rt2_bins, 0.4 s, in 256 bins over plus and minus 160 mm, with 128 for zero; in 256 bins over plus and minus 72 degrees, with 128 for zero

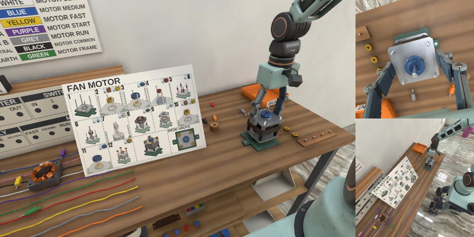R 407 -192 109, 0 0 -100, -2 100 0, 83. Base. Camera 16 244 489, 77 -24 -59, -33 -94 -6

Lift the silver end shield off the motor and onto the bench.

0 128 128 161 128 128 128 120 128 128 128
